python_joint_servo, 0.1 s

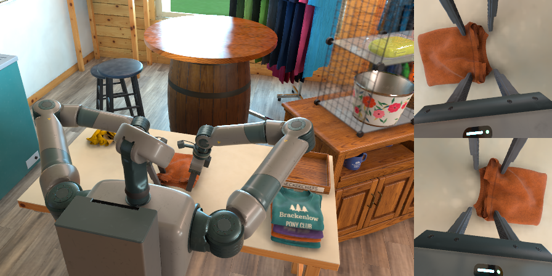R joints 109 28 -108 121 -85 60 -1, 514 -25 26, 9 25 -96, 99 2 10, 65. L joints 105 41 -103 125 -87 67 -6, 511 111 24, 11 -24 -97, -99 -2 -10, 65. Torso joints 527. Base. Camera -658 -340 1045, 82 18 -55, 23 -97 2
right.servo_j([1.909, 0.491, -1.885, 2.106, -1.489, 1.044, -0.023])
right.gripper.move(0.065)
left.servo_j([1.834, 0.720, -1.799, 2.190, -1.524, 1.163, -0.099])
left.gripper.move(0.065)
torso.move(0.527)
base.move(0.000, 0.000, 0.000)

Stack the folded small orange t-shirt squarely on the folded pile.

right.servo_j([1.904, 0.492, -1.888, 2.105, -1.495, 1.042, -0.023])
left.servo_j([1.829, 0.717, -1.800, 2.193, -1.535, 1.159, -0.091])
